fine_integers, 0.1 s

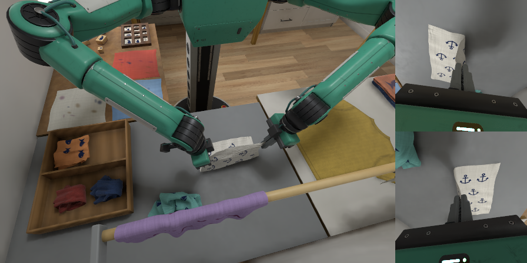R 585 -178 119, -2 30 -95, -100 1 2, 2. L 581 50 119, -3 -31 -95, 100 0 -3, 2. Base. Camera 826 -283 719, -50 15 -85, 24 97 3
58471,-17832,11940,-20543,20743,3354,177,58097,5000,11906,20527,20710,-3568,176,0,0,0

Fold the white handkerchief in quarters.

56174,-17743,11583,-20361,20184,2361,21,55824,5015,11659,20285,20163,-2617,0,5,0,-1
